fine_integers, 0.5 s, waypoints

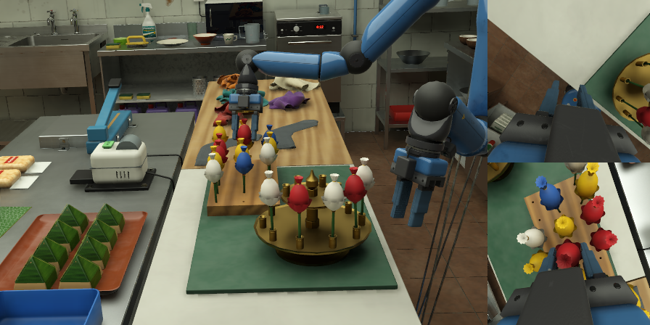R 658 -190 173, 8 41 -91, 98 -18 0, 46. L 334 502 218, 21 12 -97, 50 -87 0, 38. Base. Camera 605 1625 738, 3 -94 -34, -100 -2 -4
65828,-18965,17258,-21701,-18114,-4776,4625,33360,50178,21773,-29537,-7885,-3656,3754,0,0,0

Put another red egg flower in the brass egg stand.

61909,-14054,26930,-21628,-18158,-5684,4055,33316,50211,21780,-29538,-7885,-3668,3754,8,15,1
